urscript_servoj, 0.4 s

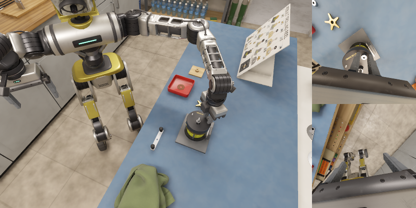R joints 138 53 -108 115 -56 98 -121, 344 -211 309, 0 0 -100, 0 -100 0, 110. L joints 96 51 -100 69 95 -87 106, 531 374 121, 0 0 -100, 100 -3 0, 22. Torso joints 374. Base. Camera 862 25 793, -57 21 -79, 36 93 -2
servoj([2.4099, 0.9197, -1.8913, 2.0004, -0.9754, 1.7026, -2.1033]) # right
rq_move(0) # right
servoj([1.6735, 0.8913, -1.7399, 1.2058, 1.6605, -1.5135, 1.8502]) # left
rq_move(204) # left
set_torso([0.374])
set_base([0.000, 0.000, 0.0000])

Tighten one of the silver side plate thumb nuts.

servoj([2.4094, 0.9189, -1.8913, 1.9998, -0.9753, 1.7023, -2.1031]) # right
servoj([1.6698, 0.8947, -1.7339, 1.2061, 1.6574, -1.5118, 1.7918]) # left
rq_move(234) # left
set_base([0.000, 0.000, -0.0003])
